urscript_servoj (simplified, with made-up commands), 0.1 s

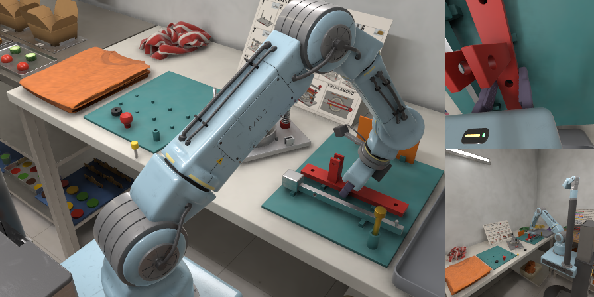R joints 17 47 -6 96 15 58 29, 572 -126 876, -1 35 -94, 100 3 0, 36. Torso joints 533. Base. Camera -248 -421 1580, 62 51 -59, 63 -78 -2
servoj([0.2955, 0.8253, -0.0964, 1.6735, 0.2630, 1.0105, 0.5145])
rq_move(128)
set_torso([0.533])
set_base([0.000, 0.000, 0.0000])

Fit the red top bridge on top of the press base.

servoj([0.2937, 0.8140, -0.0992, 1.6738, 0.2552, 1.0237, 0.5171])
rq_move(252)
set_base([0.000, 0.000, -0.0001])
